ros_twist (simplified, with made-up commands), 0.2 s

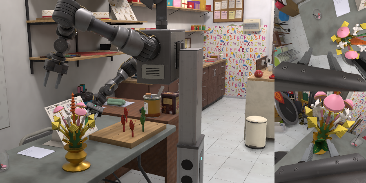R 499 26 238, -11 92 -38, 87 27 41, 42. L 534 342 498, 29 17 -94, -57 -76 -31, 51. Base. Camera -434 1707 769, 34 -92 -19, -94 -34 -2

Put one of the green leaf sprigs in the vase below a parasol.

right_twist: {linear: {x: 0.000, y: 0.018, z: -0.015}, angular: {x: 0.00, y: 0.00, z: 0.00}}
right_gripper: {position: 0.032}
left_twist: {linear: {x: 0.000, y: 0.000, z: 0.000}, angular: {x: 0.00, y: 0.00, z: 0.00}}
left_gripper: {position: 0.051}
cmd_vel: {linear: {x: 0.000, y: 0.000}, angular: {z: 0.00}}
